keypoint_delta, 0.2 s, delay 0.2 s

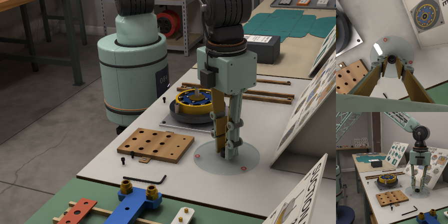R 107 560 958, 0 100 0, 51 0 -86, 28. Base. Camera 1413, -3 43 90, 100 6 0

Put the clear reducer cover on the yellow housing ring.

R500492500514500477485500525 B500500500
